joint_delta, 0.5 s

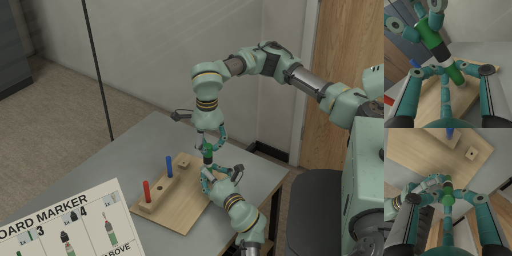R joints 99 40 -83 104 -125 125 -52, 483 -193 151, 2 1 -100, -27 -96 -1, 21, tips 0 -18 145, 16 10 146, -16 9 145. L joints 32 9 -64 112 -2 -44 145, 484 -181 67, 66 -75 -3, -75 -66 0, 18, tips 0 25 146, 7 -11 142, -6 -11 141. Torso joints 257. Base. Camera 230 768 995, 23 -76 -61, -97 -26 -5

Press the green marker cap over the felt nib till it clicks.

R504490489489497505496485t500519490i475486484m524485484 L496498501499497497500509t500506500i505497500m495497500 B500500500
